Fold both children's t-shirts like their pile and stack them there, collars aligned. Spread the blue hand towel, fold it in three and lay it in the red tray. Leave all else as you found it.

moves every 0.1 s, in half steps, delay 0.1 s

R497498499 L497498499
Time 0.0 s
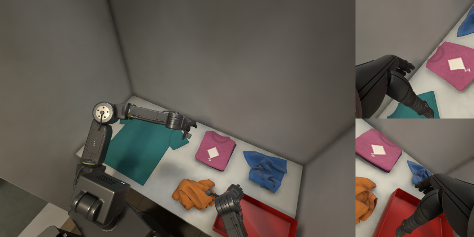C552 R554723312500600500566500575080t513490603i518589604m503590605r489590602l476588586e549683218 L512706387500600500434500425080t513510603i518411604m503410605r489410602l476412586e421657378

R497494499 L497496499
R497486499e501488502 L497488499e503490501
R497474499e501474502 L497474499e503476501
R497460499e501458502 L497460499e501460502
R497448499e501448502 L497448499e503450501
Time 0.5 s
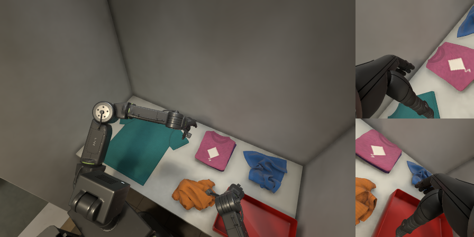C552 R554721312500600500566500575080t513490603i518589604m503590605r489590602l476588586e549681218 L512704387500600500434500425080t513510603i518411604m503410605r489410602l476412586e421655378

R497436499e499440503 L497436499e502444499
R497432499e499440503 L497432499e502444499
R497436499e499442503 L497436499e500446500
R497442499e501444502 L496442500e500448500
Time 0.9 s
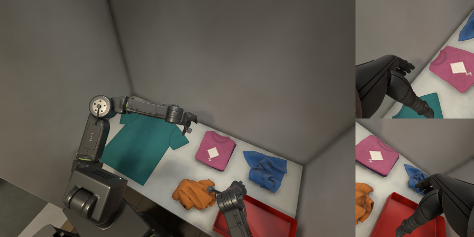C552 R554711312500600500566500575080t513490603i518589604m503590605r489590602l476588586e549672218 L512694387500600500434500425080t513510603i518411604m503410605r489410602l476412586e421646378

R497446499e501446502 L496446500e500448500
R497446499e501446502 L496446500e500448500
R496446500e502446503 L497444499e503448501
R496444500e502444503 L497444499e503448501
